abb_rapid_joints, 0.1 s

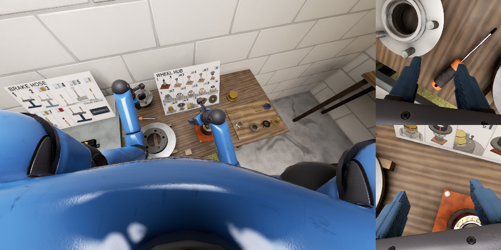R joints -24 -7 126 10 -86 160, 439 -14 150, 42 38 -82, 71 -70 4, 86. L joints 19 10 109 0 -105 107, 506 364 137, 23 9 -97, -78 -58 -24, 49. Torso joints 723. Base. Camera 90 5 817, 40 3 -92, 8 -100 0
T_ROB_R: MoveAbsJ [-23.8,-6.9,125.6,10.2,-85.7,159.9], vmax, fine, tool0;
T_ROB_R: g_MoveTo 86.2;
T_ROB_L: MoveAbsJ [19.1,10.2,109.4,-0.2,-105.2,107.0], vmax, fine, tool0;
T_ROB_L: g_MoveTo 48.7;
Set_torso [722.8];
Set_base [0.0,0.0,0.0];

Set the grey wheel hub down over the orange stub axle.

T_ROB_R: MoveAbsJ [-23.7,-6.9,125.6,10.2,-85.7,159.8], vmax, fine, tool0;
T_ROB_L: MoveAbsJ [18.3,19.3,94.6,-0.1,-105.2,89.5], vmax, fine, tool0;
T_ROB_L: g_MoveTo 14.9;
Set_base [-0.1,-0.1,0.0];
